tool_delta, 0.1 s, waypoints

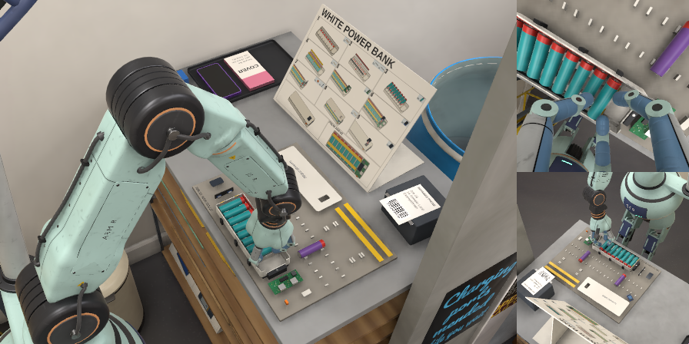R 13 1010 683, -9 98 18, 49 20 -85, 30, tips 0 -22 147, 20 11 147, -20 11 147. Base. Camera 1062, 0 74 67, 100 0 0

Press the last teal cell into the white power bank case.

R503486497495499500501t500500500i500500500m500500500 B499500500
